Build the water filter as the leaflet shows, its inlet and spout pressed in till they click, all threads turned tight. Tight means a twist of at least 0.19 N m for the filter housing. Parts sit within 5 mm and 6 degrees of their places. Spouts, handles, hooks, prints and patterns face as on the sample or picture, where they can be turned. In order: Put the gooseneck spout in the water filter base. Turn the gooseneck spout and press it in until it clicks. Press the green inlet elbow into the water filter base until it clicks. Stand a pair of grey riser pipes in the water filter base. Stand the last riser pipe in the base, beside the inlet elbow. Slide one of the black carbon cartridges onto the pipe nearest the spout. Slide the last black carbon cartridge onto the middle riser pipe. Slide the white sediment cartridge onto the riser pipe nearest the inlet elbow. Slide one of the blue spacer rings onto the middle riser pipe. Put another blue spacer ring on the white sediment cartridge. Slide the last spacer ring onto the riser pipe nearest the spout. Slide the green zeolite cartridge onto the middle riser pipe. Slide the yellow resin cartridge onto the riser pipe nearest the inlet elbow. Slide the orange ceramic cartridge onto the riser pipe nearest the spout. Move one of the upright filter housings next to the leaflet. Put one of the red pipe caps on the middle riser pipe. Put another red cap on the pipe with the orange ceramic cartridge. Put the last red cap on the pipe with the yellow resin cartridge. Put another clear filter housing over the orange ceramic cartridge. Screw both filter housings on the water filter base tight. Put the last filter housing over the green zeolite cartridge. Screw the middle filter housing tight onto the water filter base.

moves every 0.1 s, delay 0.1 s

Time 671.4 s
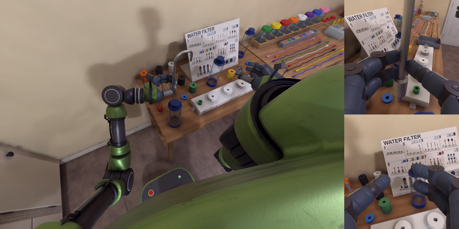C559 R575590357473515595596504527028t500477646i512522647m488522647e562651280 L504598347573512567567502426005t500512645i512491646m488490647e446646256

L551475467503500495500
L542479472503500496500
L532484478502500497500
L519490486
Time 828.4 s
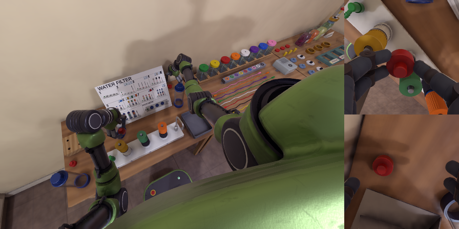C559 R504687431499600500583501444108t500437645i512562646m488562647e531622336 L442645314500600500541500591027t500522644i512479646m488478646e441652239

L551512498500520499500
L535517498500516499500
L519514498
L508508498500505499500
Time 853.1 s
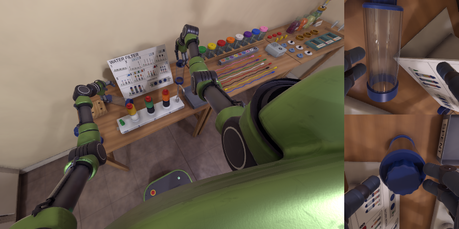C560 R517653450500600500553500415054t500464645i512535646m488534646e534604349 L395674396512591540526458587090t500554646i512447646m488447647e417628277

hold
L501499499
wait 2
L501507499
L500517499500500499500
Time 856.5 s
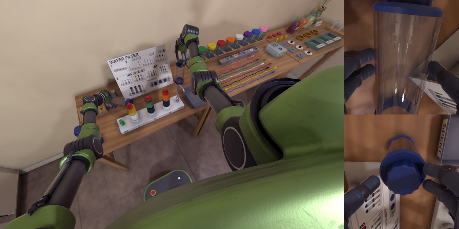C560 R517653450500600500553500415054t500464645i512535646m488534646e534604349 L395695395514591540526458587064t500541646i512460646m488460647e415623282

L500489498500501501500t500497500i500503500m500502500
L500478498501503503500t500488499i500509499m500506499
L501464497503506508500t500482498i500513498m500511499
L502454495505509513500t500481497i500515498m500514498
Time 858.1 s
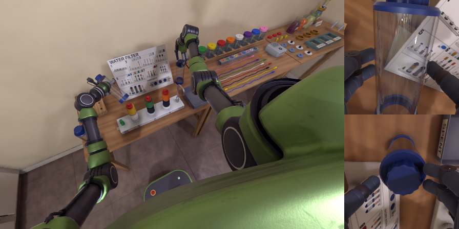C560 R517653450500600500553500415054t500464645i512535646m488534646e534604349 L405647387484563576574457552060t500539645i512461647m488461647e429645256

L519455481517506518500
L520456480517506518500
L521456479517506518500
L523457478517507518500
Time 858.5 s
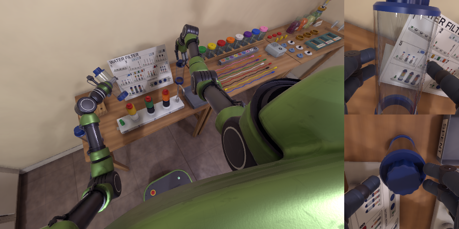C560 R517653451500600500553500415054t500464645i512535646m488534646e534604349 L411633381479545587584464539060t500539645i512461647m488461647e433648249

L526459474516507519500
L530462470516507519500
L536468464516507519500
L541476458515508519500
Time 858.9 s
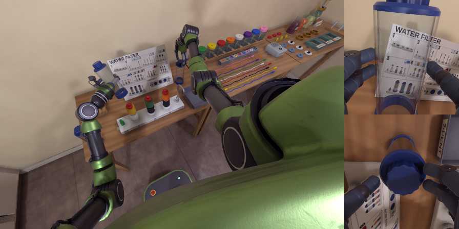C560 R517653451500600500553500415054t500464645i512535646m488534646e534604349 L419620374479524595593476527060t500539645i512461647m488461647e436651240

L544487455514509519500
L543497455512509518500
L535508464509508515500
L525514474507506512500
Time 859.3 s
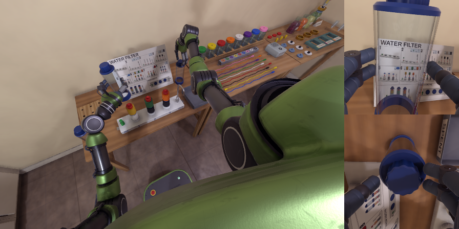C560 R516653451500600500553500415054t500464645i512535646m488534646e534604349 L432616360485506599598492516060t500539645i512461647m488461647e441654225

L513512485504503508500
hold
hold
L500500498
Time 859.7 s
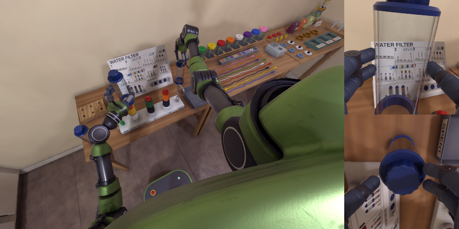C559 R516653451500600500553500415054t500464645i512535646m488534646e534603349 L437619356488500599599500512060t500539645i512461647m488461647e442654220

hold
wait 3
L499500499
hold
L499500499
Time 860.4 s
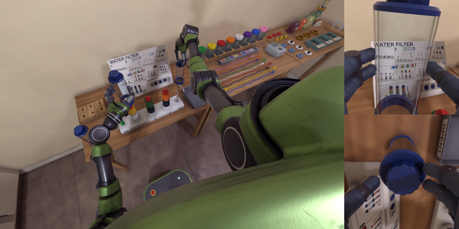C560 R516653451500600500553500415054t500464645i512535646m488534646e534604349 L437619356488500599599500512060t500539645i512461647m488461647e442654220

hold
hold
L500506495
L500513492
L500521492
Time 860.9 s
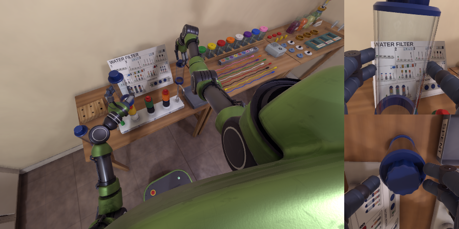C560 R516653451500600500553500415054t500464645i512535646m488534646e534604349 L437620355488500599599500512060t500539645i512461647m488461647e442654219

L500524494
L500524496
L500523498
L500523498
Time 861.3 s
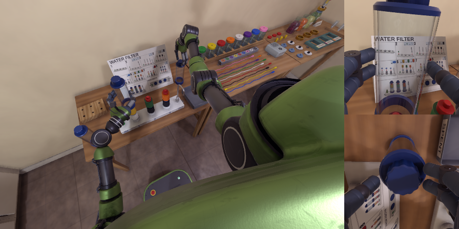C559 R516653451500600500553500415054t500464645i512535646m488534646e534604349 L437628354488500599599500512060t500539645i512461647m488461647e443654215

L500524498
L499527498
L499532498499500500500
L499536498
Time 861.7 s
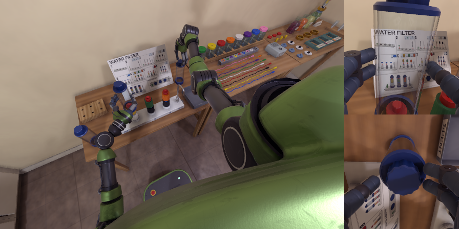C560 R516653451500600500553500415054t500464645i512535646m488534646e534604349 L437636354488500599599500512060t500539645i512461647m488461647e443654213

L499539498
L500541498
L500541498
L500538498
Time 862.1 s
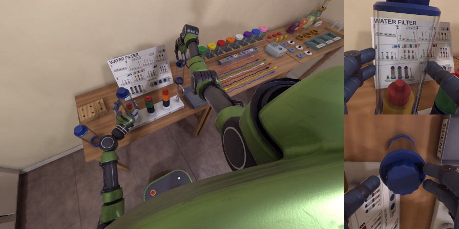C559 R516653451500600500553500415054t500464645i512535646m488534646e534604349 L437648354488501599599500512060t500539645i512461647m488461647e444654211

L500532498
L499521499
L499511499
hold
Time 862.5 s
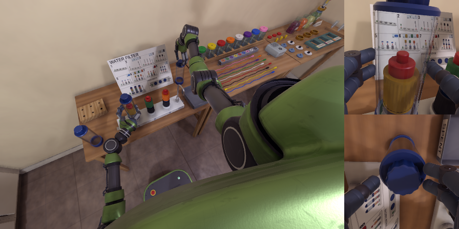C560 R516653451500600500553500415054t500464645i512535646m488534646e534604349 L437658354488501599599500512060t500539645i512461647m488461647e444654211

hold
hold
hold
L501504500501500500500
L502508501
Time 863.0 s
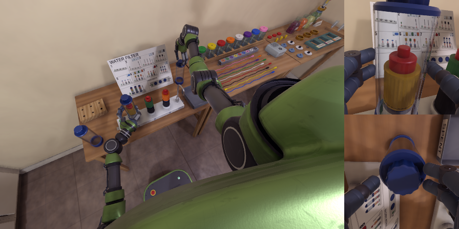C559 R516653451500600500553500415054t500464645i512535646m488534646e534604349 L437659354488501599599500512060t500539645i512461647m488461647e444654211

L502512501501501500500
L501511500
L500511500
L500509499
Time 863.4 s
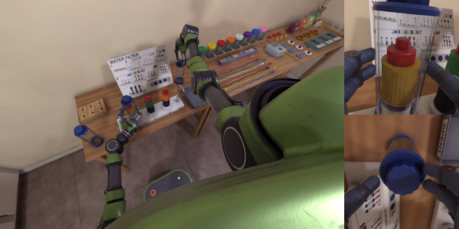C560 R516653451500600500553500415054t500464645i512535646m488534646e534604349 L437662354489500599599500511060t500539645i512461647m488461647e443654212

L500507499
hold
hold
hold
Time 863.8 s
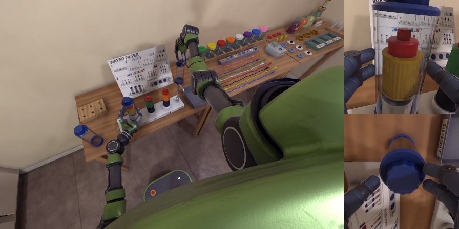C559 R516653451500600500553500415054t500464645i512535646m488534646e534604350 L437664355489500599599500511060t500538645i512461647m488461646e443654213

hold
R500500499t500504500i500495500m500495500 L500501499t500491498i500508499m500508499
L500501498t500501500i500501500m500501500
R500500498t500504500 Lt500502500i500499500m500499500
Rt500504500i500495500m500496500 L501501496t500503500i500497500m500497500
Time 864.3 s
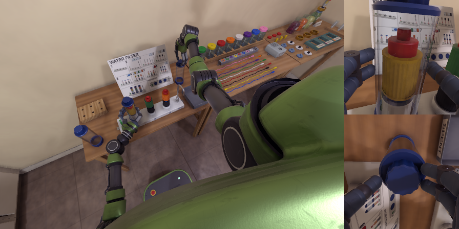C559 R516653451500600500553500415046t500467645i512531646m488530646e534603350 L437664354489500599599500511063t500540645i512460647m488460646e443654213

Rt500504500i500495500m500496500 L502501490t500503500i500496500m500496500
R500499498i500495500m500496500 L503500483t500508500i500492500m500492500
Rt500504500i500495500m500496500 L503499473t500513500i500488500m500488500
R500497498t500504500i500499500m500496500 L504499467i500491500m500491500
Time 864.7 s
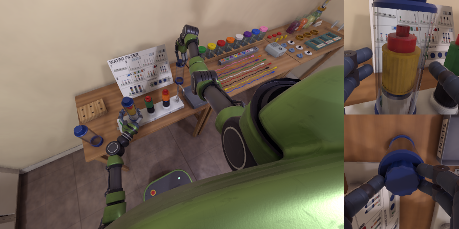C560 R516654451500600500553500415039t500471645i512526647m488527646e534604349 L438665350489500599599500511078t500547645i512452647m488452647e444653209

R500490497t500503500i500497500m500498500 L504499466
R499481494500498500500t500511497i500491497m500492498 L504499469t500502500
R495470484500494500500t500519493i500484495m500485495 L502499479
R490464471500489500500t500521492i500482494m500483494
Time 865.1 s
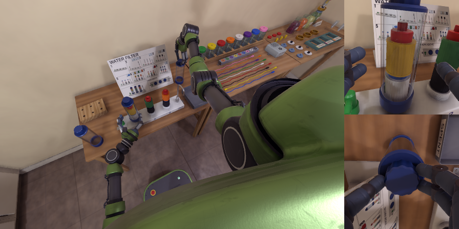C560 R516650449500600500554500416036t500473645i512525646m488526646e534605349 L439665341489500599599500511089t500554645i512447647m488447647e446652200

R482465459500485500500t500521493i500482495m500482495 L500499495
R474469451500483500500i500481494
R467475448500482500500
R463480447500481500500
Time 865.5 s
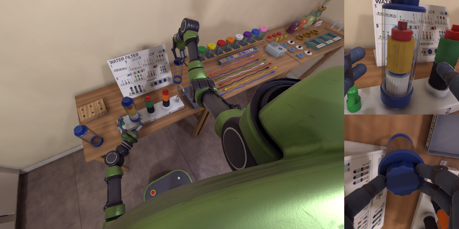C559 R509640437500600501567500426035t500474644i512525646m488525646e532614343 L439665340489500599599500511089t500554645i512447647m488447647e446652199

R461483448499482500500
R463486451499483500500
R468489458499485500500
R476492467499489500500
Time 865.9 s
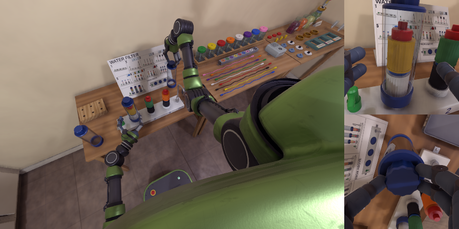C559 R498636422500600501580500440035t500474644i512525646m488525646e527621337 L439665340489500599599500511089t500554645i512447647m488447647e447652199

R485494479500493500500
hold
hold
R499498498
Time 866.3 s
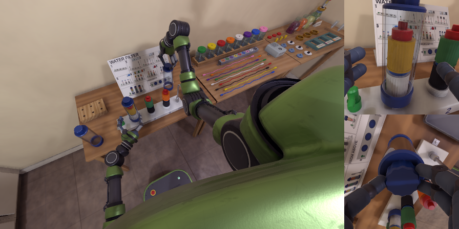C559 R494634417500600501584500445035t500474644i512525646m488525646e526623335 L439665340489500599599500511089t500554645i512447647m488447647e447652199

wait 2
R500497499 L500498498
R500493499e500493502 L500494498e500495501
R500486499e500486501 L500487498e500488501
R500478498e500478501 L500480499e500480501
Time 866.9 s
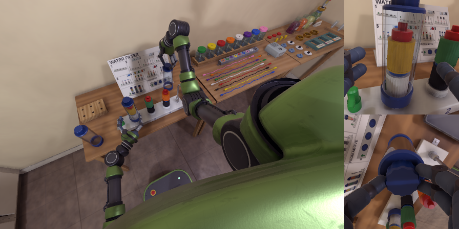C559 R494634417500600500584500445035t500474644i512525646m488525646e526623335 L439664340489500599599500511089t500554645i512447647m488447647e447652199

R500471498e500473502 L500473499e500475501
R500465498e500469503 L500466499e500473501
R500466498e500469503 L500466499e500472501
R500466499e500468503 L500466499e500472500
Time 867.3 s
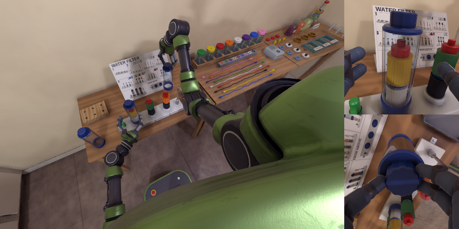C559 R494633417500600501584500445035t500474644i512525646m488525646e525622335 L439663340489500599599500511089t500554645i512447647m488447647e447652199

R500470499e500470501 L500471499e500472501
R500470499e500470501 L500471499e500472501
R500470498e500470501 L500471498e500472501
R500469498e500470501 L500470498e500472501
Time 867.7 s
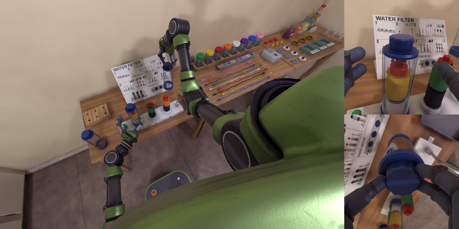C559 R494633417500600500584500445035t500474644i512525646m488525646e525622335 L439663340489500599599500511089t500554645i512447647m488447647e447652199

R500471498e500470501 L500471498e500472501
R500471498e500470501 L500472499e500472501
R500471498e500470501 L500472499e499472502
R500470498e500470501 L500471499e500472501
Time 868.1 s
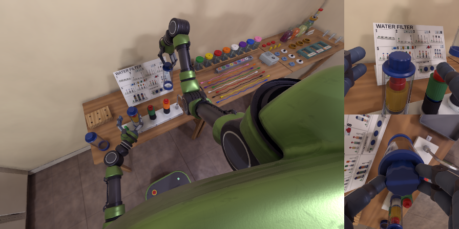C559 R494633417500600500584500445035t500474644i512525646m488525646e525622335 L439663340489500599599500511089t500554645i512447647m488447647e447652199

R500470499e500470501 L500471499e500472501
R500470499e500470501 L500471499e500472501
R500471499e500470501 L500472498e500472501
R500471498m500482494e500470501 L500472498e500472501
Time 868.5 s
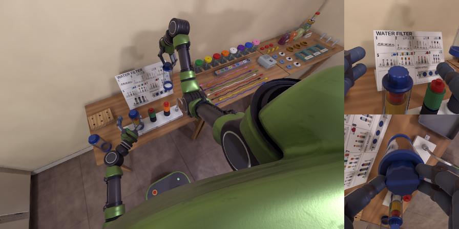C559 R494633417500600500584500445035t500474644i512525646m488525646e525622335 L439663340489500599599500511089t500554645i512447647m488447647e447652199

R500474498e500472500 L500475498e500472502
R500479498e501476499 L500480499e499475502
L500487499
hold
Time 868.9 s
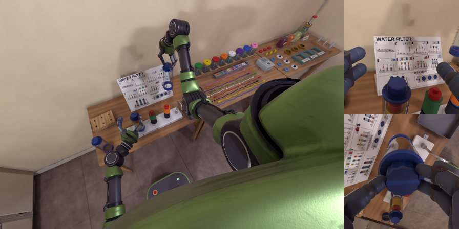C559 R494634417500600500584500445035t500474644i512525646m488525646e526623335 L439665340489500599599500511089t500554645i512447647m488447647e447652199

hold
hold
R499498490 L500500500497500499500t500496500i500502500m500503500
R498499480499501501500 L499501502493501497500t500488500i500511500m500511500
R497502465499502501500 L498502505488501495500t500487500i500512500m500512500
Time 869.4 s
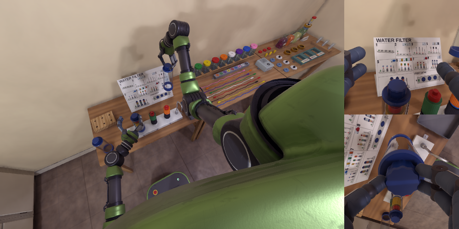C559 R494635416500600501584500445035t500474644i512525646m488525646e526624333 L439665340489502599599500511087t500552645i512448647m488448647e447652199

R495503453499503500500 L497502507483501493500t500487500i500512500m500512500
R494505444500503500500 L496503509480501492500t500495500i500510500m500505500
R493506440500504500500 L496503510477501491500t500495500i500505500m500505500
R494508440499504500500 L495503511476500491500t500499500i500501500m500501500
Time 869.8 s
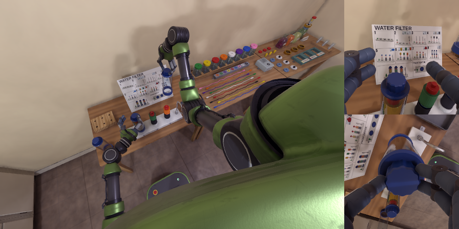C559 R492636402500600500582500443035t500474644i512525646m488525646e525633323 L438666343491520598599495510061t500539645i512462647m488460647e446653203

R494509444 L496503511475500491500t500493500i500503500m500505500
R495512455498503499500 L496504511475499492500t500498500i500502500m500503500
R497514468497503498500 L497503511475498492500t500494499i500506499m500505499
R499511482 L498503511475497493500t500501500i500501500m500501500
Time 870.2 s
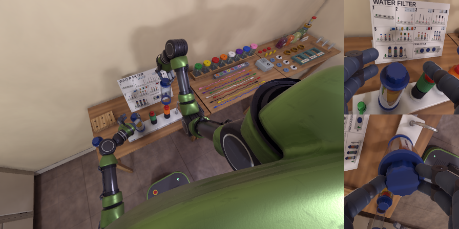C559 R490640386500600499580500439035t500474644i512525646m488525646e525640313 L437668347494545589599489512054t500535645i512464647m488464647e444654213

L498503511475496493500
L499503511475496493500
R500499498 L499503510475495494500
L499502510475495494500
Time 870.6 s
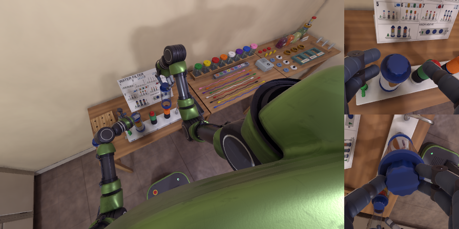C559 R490642383501600497579497438035t500474644i512525646m488525646e525641311 L437670350495568573597486519053t500536645i512465647m488464647e441654225

L499502509476495494500
L500502509476494494500
L500503509476494495500
L501504510475493495500
